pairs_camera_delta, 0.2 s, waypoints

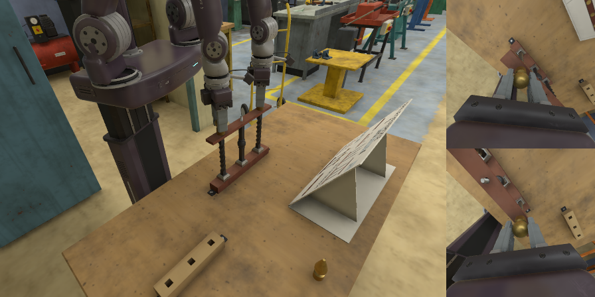R -9 -72 733, 5 80 60, 35 54 -76, 31. L 127 -165 846, 4 80 60, -10 60 -79, 31. Base. Camera 629, -5 -80 -60

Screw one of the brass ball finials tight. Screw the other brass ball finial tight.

R: position x=+0 y=+0 z=+0 rotation rx=+0.0 ry=+0.0 rz=+0.0 grip=+17 | L: position x=+0 y=+0 z=+0 grip=+17 | base forward=+0 left=+0 turn_left=+0.0
